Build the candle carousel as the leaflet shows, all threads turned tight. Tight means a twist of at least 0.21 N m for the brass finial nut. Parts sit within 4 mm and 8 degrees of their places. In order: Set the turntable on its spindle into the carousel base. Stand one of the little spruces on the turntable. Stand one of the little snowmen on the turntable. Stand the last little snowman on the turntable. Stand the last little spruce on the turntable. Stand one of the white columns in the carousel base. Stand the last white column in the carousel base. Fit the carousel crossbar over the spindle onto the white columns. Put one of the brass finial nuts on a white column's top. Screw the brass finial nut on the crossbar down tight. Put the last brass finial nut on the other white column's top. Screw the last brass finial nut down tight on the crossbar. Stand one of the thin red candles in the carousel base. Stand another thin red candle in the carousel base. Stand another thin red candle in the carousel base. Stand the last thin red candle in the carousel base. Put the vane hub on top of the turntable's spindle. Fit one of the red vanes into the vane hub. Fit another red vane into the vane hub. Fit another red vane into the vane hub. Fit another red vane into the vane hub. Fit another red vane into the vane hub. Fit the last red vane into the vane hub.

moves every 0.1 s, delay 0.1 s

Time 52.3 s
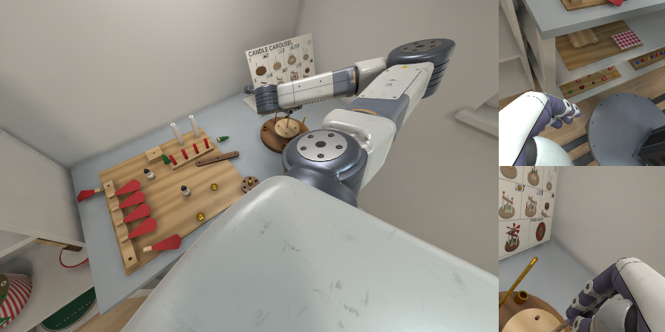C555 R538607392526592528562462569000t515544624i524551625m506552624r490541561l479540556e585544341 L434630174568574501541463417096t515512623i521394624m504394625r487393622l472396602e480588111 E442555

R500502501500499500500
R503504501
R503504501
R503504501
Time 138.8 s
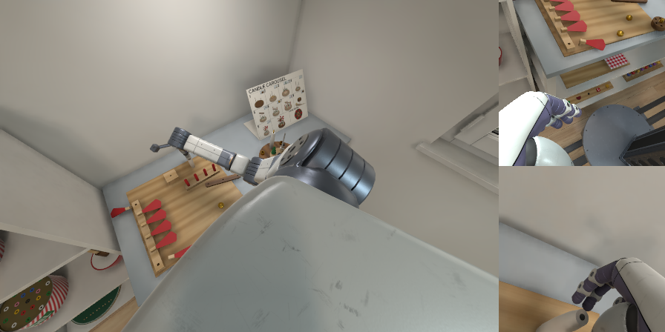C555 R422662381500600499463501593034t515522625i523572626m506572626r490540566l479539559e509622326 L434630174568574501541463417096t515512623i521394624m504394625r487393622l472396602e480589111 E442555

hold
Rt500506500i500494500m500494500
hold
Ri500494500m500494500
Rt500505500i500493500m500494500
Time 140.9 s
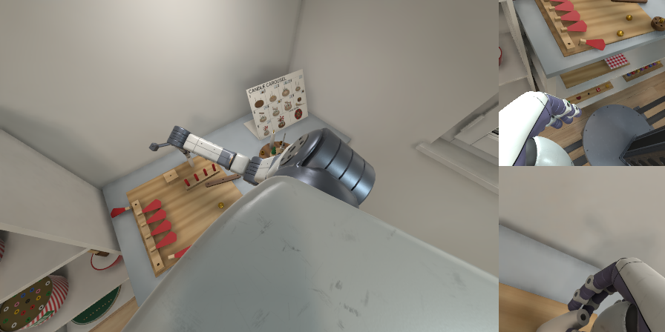C555 R422658380500600499463501593014t515530625i524560626m506559625r490541560l479540554e509621327 L434630174568574501541463417096t515512623i521394624m504394625r487393622l472396602e480589111 E442555

R515469500500501500500t501509498
R529473500500503500500l500500499e523499508
R546476500500505500500
R556475500499506500500t502509498i499493498m500497499r500501499
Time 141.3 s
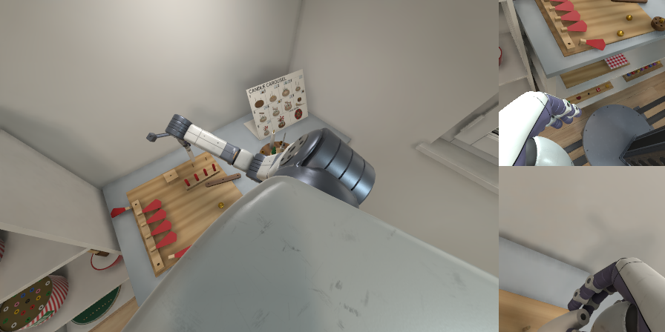C555 R429646380500600500464500593014t514530625i524560626m506559625r490542559l479541554e513621330 L434630174568573501541463417096t515512623i521394624m504394625r487393622l472396602e480589111 E442555

R561477500499507500500
R563478500499508499500
R564481500500508499500i498493498r500500499
R564482500500509500500
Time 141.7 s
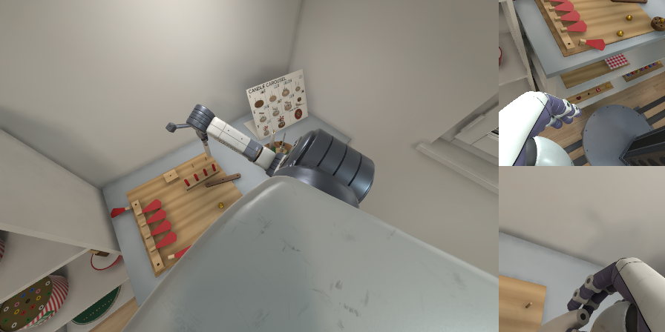C555 R456635380500600499475501597014t515530625i525560626m507558625r490542558l478541553e536621330 L434630174568574501541463417096t515512623i521394624m504394625r487393622l472396602e480589111 E442555

R564483500499510500500
R565483500499511499500
R565484500499510499500
R566485500500511499500
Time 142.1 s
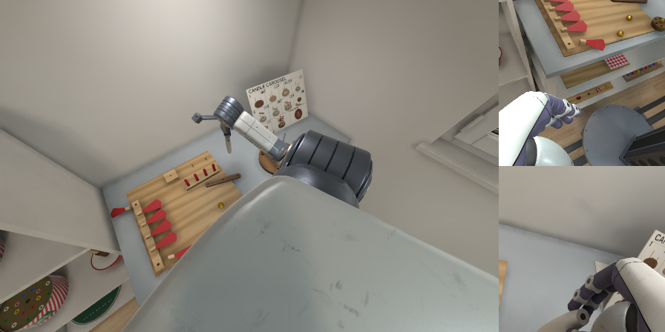C555 R479628380499600499487501599014t515530625i524560626m507558625r490542558l478541553e549620326 L434630174568574501541463417096t515512623i521394624m504394625r487393622l472396602e480589111 E442555

R566486500500511499500
R566487500500510499500
R567488500499510500500e531496473
R566489500499509500500e528496472
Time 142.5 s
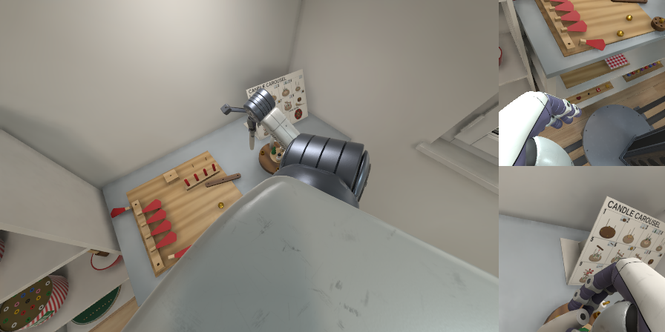C555 R509622380499600499503501600014t515530625i524560626m507558625r490542558l478541553e567618314 L434630174568574501541463417096t515512623i521394624m504394625r487393622l472396602e480589111 E442555

R566490500500509499500e524496471
R565492500500508499500
R561494500500506499500
R555495500500505500500
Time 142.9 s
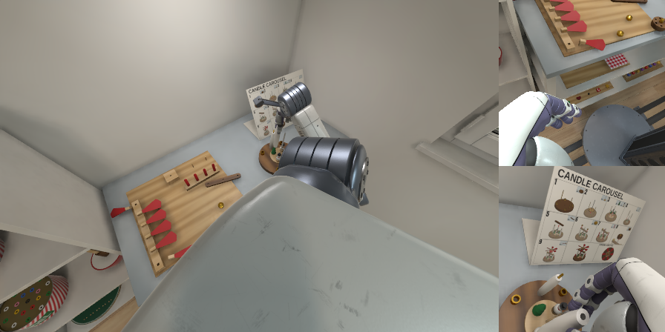C555 R533618380499600499514501599014t515530625i524560626m507558625r490542558l478541553e574617304 L434630174568574501541463417096t515512623i521394624m504394625r487393622l472396602e480589111 E442555

R542497500
R529499499500502499500
R515500500500501499500
hold
